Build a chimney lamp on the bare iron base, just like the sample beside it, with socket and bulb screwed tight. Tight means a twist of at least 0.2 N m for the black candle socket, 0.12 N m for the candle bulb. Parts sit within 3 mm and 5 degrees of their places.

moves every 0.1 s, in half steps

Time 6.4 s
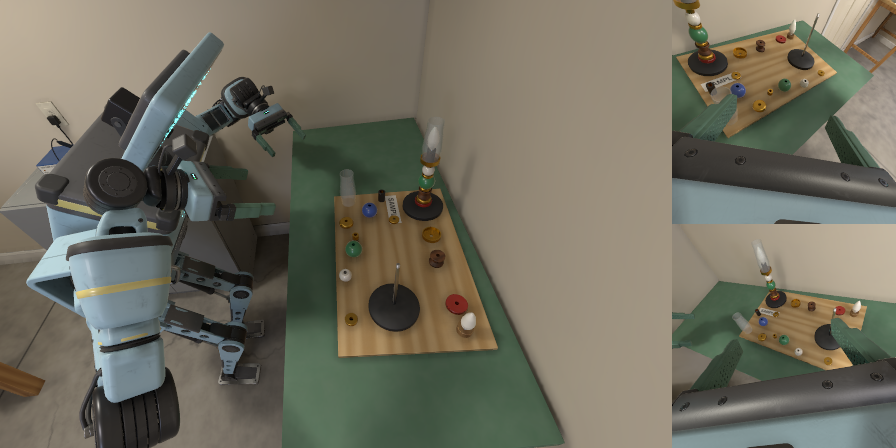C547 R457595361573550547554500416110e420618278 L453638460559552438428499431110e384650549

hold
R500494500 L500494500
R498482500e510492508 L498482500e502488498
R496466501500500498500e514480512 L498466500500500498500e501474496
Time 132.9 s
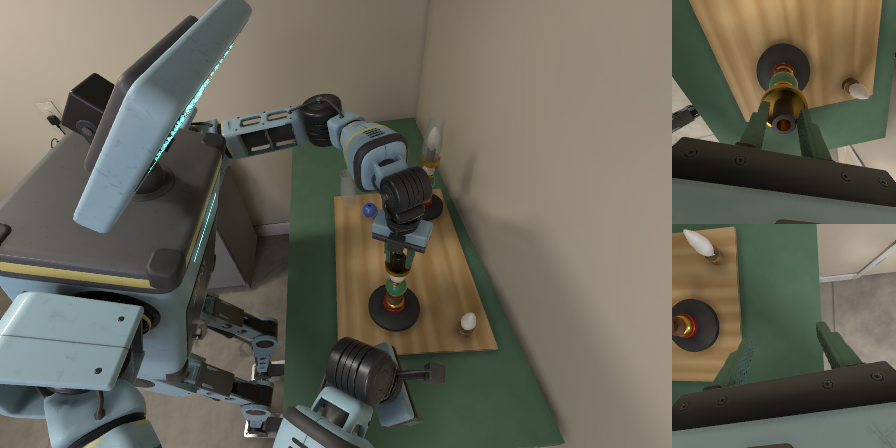C547 R519664291540591508519500402076e454627224 L522653357500600500593500462035e485599425

L500500500500460500500
L500500500
hold
L500500500500500502482
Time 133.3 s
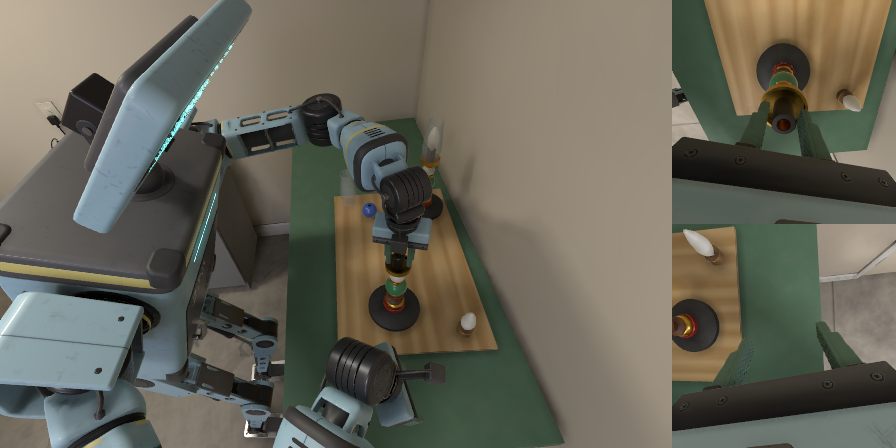C547 R519664291540591508519500402076e454627224 L522653357500600500596500471035e485599425

hold
hold
hold
hold
hold
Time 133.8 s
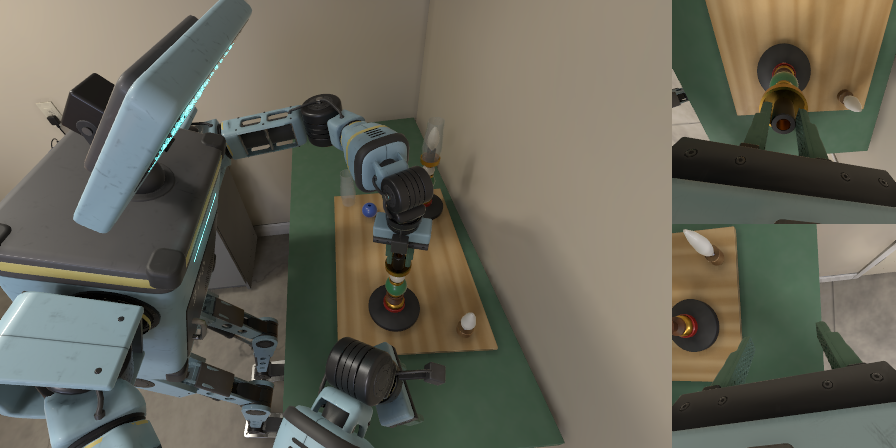C547 R519664291540591508519500402076e454627224 L522653357500600500596500472030e485599425

hold
hold
L500500500500524498500
L500500500500564498500
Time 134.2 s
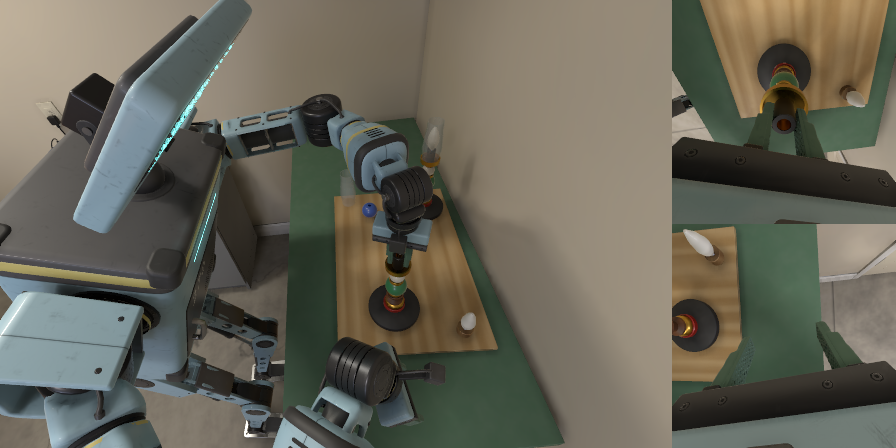C547 R519664291540591508519500402076e454627224 L522653357500600500594500465025e485599425

L500500500500592498500
L500500500500602498500
L502500500500602498500
L502500500500602498500
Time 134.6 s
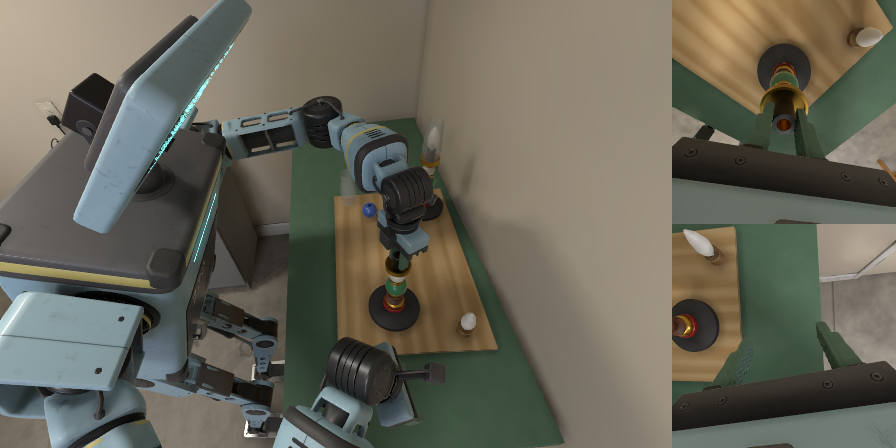C547 R519664291540591508519500402076e454627224 L522653357499600500537500407025e485600425

L500500500500602498500
L500500500500602498500
L500500500500602498500
L502500500500602498500
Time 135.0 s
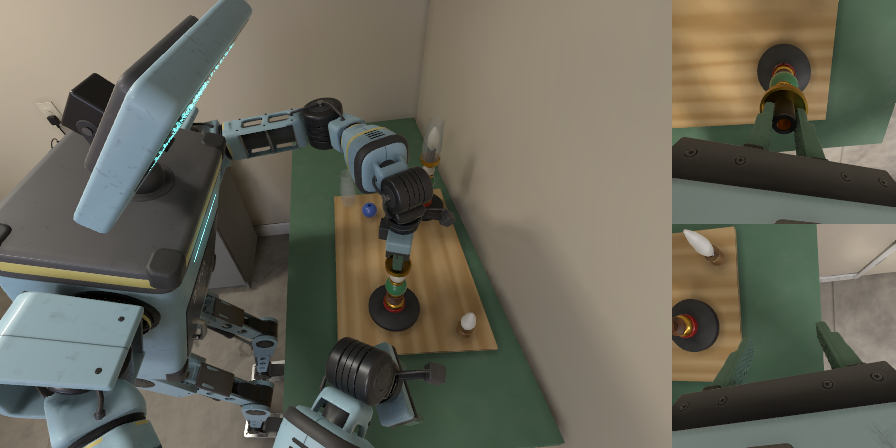C547 R520664291540591508519500402076e454627224 L522653357500600500462500408025e485601425

L502500500500580498500
L500500500500538498500
hold
L500500498500502500500
hold
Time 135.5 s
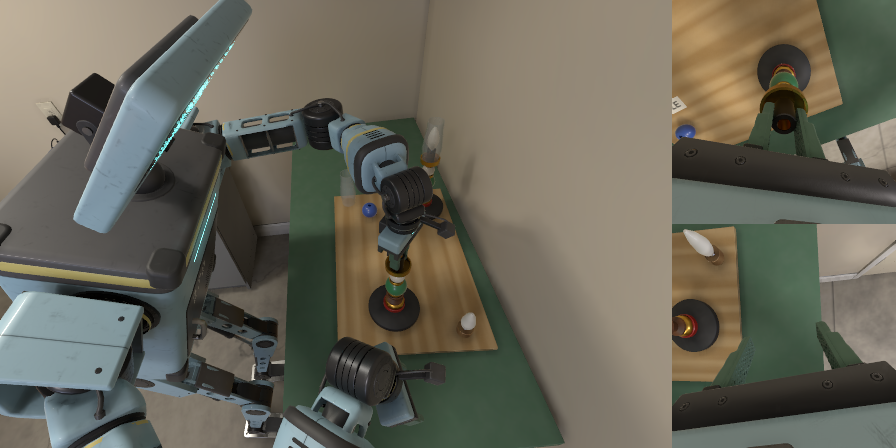C547 R519664291540591508519500402076e454627224 L522653357500600500439500421025e485601425

hold
L500500500500546500500
L500500500500590500500
L500500500500606500500e500496500
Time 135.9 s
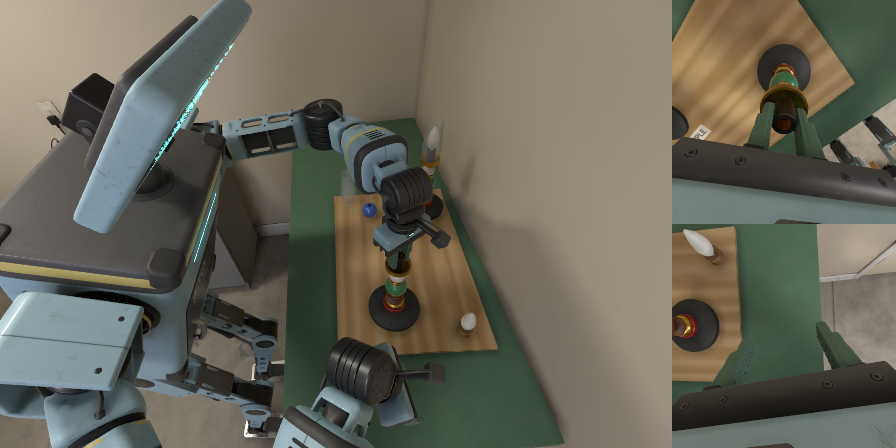C547 R519664291540591508519500402076e454627224 L522653357500600500411500454025e485601425

L500500500500608500500
L500500500500608500500
L500500500500610500500
L500500500500610500500
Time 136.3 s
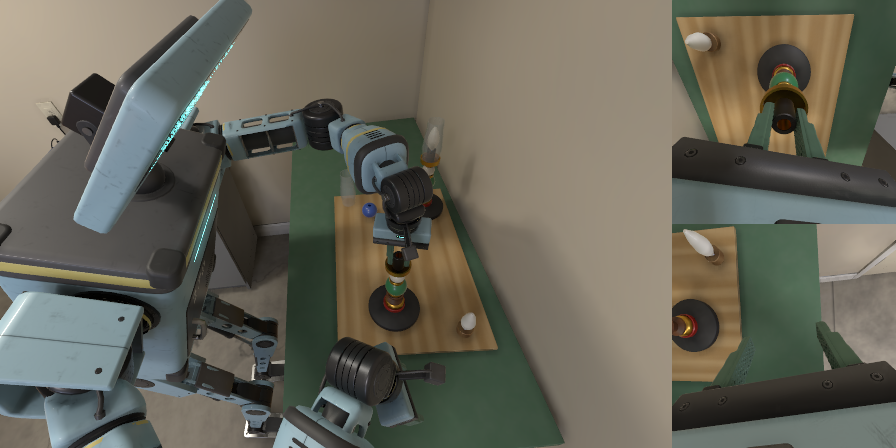C547 R519664291540591508519500402076e454627224 L522653357500600500403500524025e485601425

L500500500500610500500
L500500500500610500500
L500500500500610500500
L500500500500610500500
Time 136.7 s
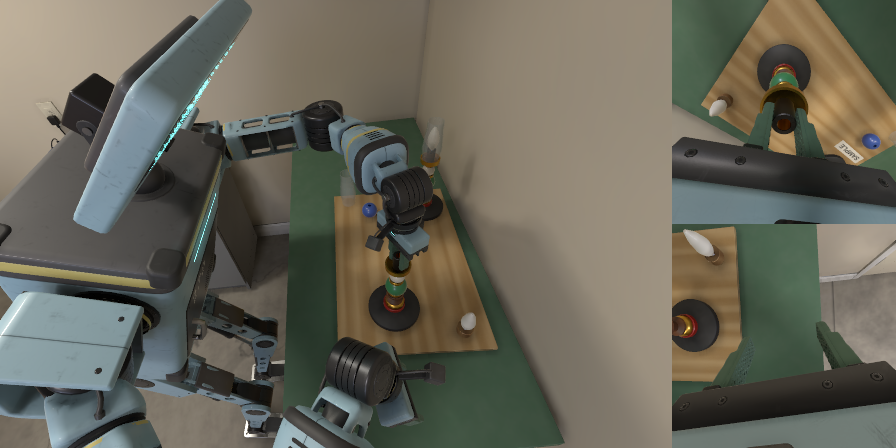C547 R519664291540591508519500402076e454627224 L522653357500600500452500587025e485602425

L500500500500610500500
L500500500500610500500
L500500500500602498500
L500500500500564498500
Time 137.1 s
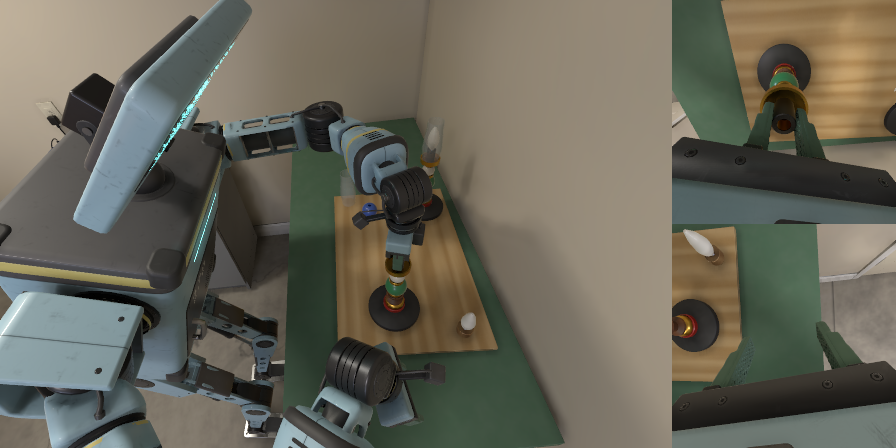C547 R519664291540591508519500402076e454627224 L522653357500600500529500596026e485603425

L500500500500524500500
hold
hold
L500500500500528500500
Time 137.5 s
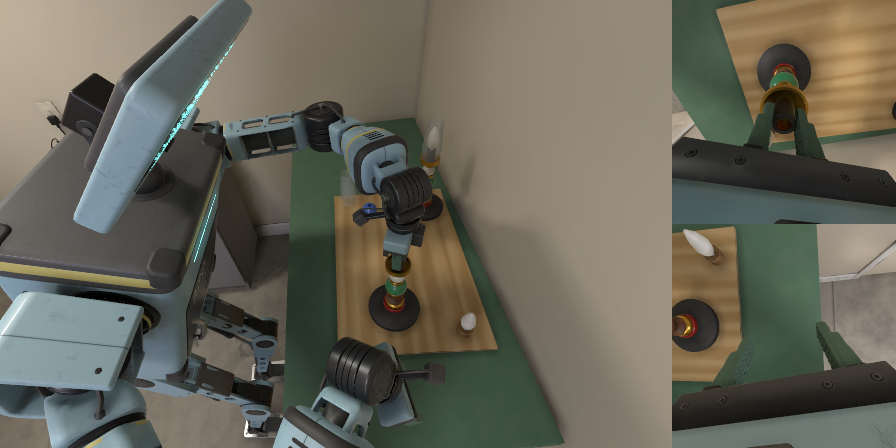C547 R519664291540591508519500402076e454627224 L522653357500600500540500592026e485603425

L500500500500552500500
L500500500500538500500
L502500500500514500500
L500500500500504500500
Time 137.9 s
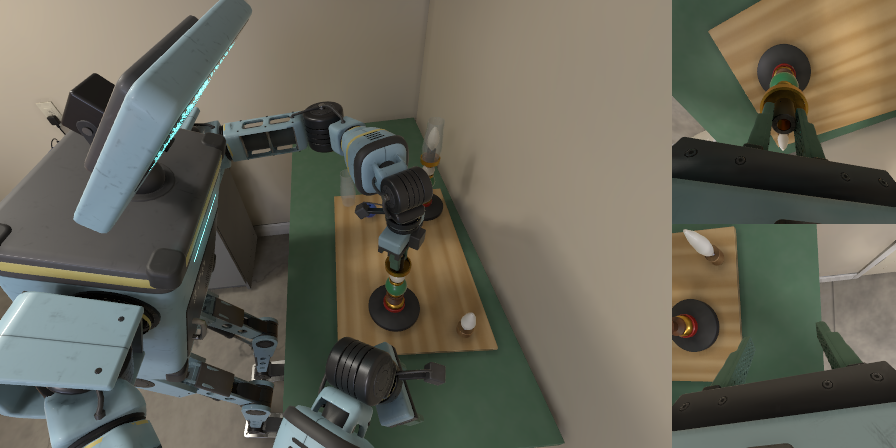C547 R519664291540591508519500402076e454627224 L522653357500600500559500580025e485603425

hold
L500500500500506500500
L500500500500528500500
L500500500500548500500
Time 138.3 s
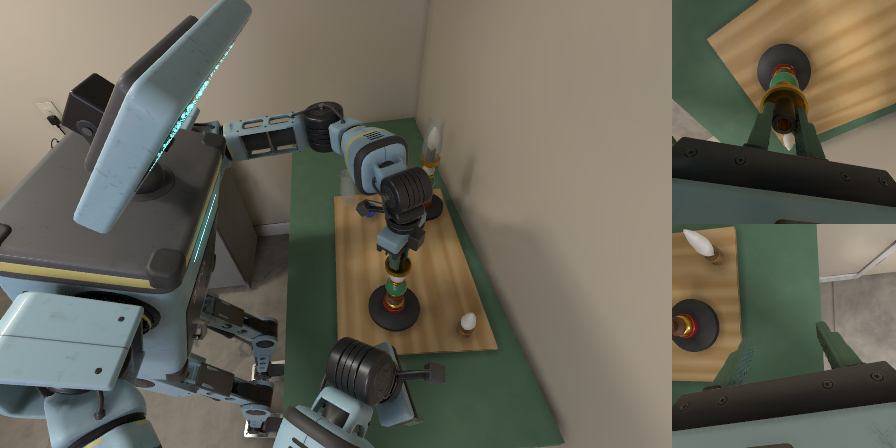C547 R519664291540591508519500402076e454627224 L522653357500600500570500572026e485603425

L500500500500536500500
hold
hold
L500500500500502500510
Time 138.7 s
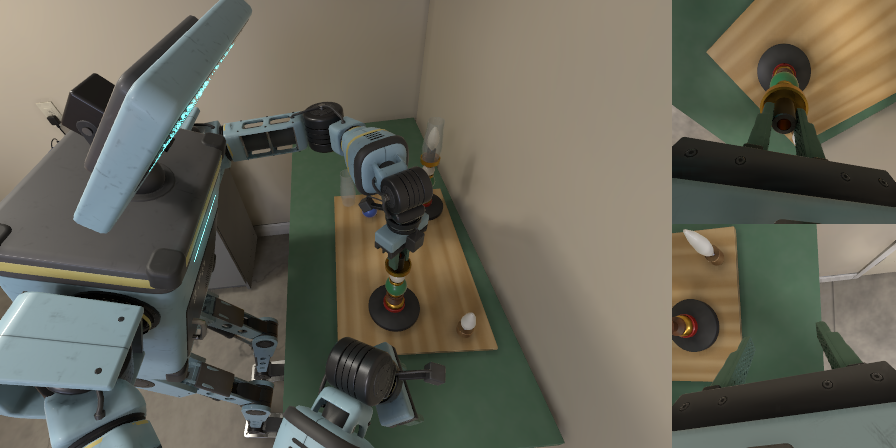C547 R519664291540591508519500402076e454627224 L522653357500600500577500564025e485603425

hold
hold
hold
L500500500500494500500
